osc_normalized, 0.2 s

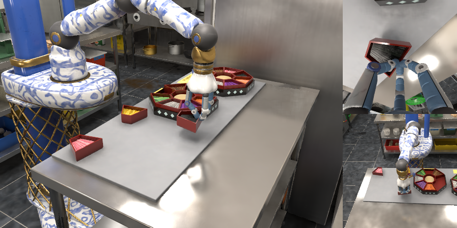R 671 -31 93, 0 0 -100, 98 19 0, 0, tips 0 -10 145, 5 3 145, -5 3 145. Base. Camera 1044 -851 549, -45 77 -45, 86 51 0

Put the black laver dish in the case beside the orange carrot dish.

[-0.025, 0.096, 0.132, 0.001, -0.005, 0.056, 0.44, 0.000, 0.000, 0.000, 0.000, 0.000, 0.000, 0.000, 0.000, 0.000, 0.000, 0.000, 0.000]
